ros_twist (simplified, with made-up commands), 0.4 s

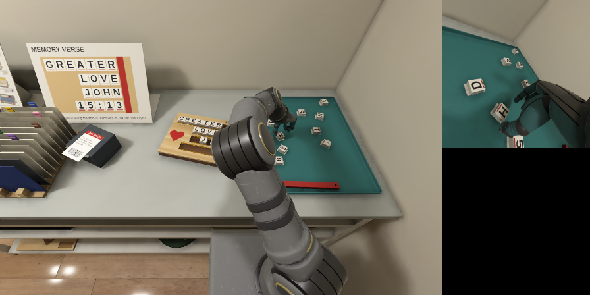R 538 -74 47, 0 0 -100, 34 -94 0, 30, tips 13 10 105, 13 69 106, 6 36 62. Base. Head 0 53. Camera 14 159 634, 61 0 -79, 0 -100 0

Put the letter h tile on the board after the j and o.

twist: {linear: {x: 0.009, y: 0.001, z: -0.043}, angular: {x: 0.00, y: -0.02, z: 0.00}}
gripper: {position: 0.021}
thumb: {thumb_x: 0.000, thumb_y: 0.008, thumb_z: 0.000}
index: {index_x: 0.000, index_y: -0.011, index_z: 0.000}
middle: {middle_x: 0.000, middle_y: 0.000, middle_z: 0.000}
cmd_vel: {linear: {x: 0.000, y: 0.000}, angular: {z: 0.000}}
head: {pan: 0.00, tilt: 0.00}
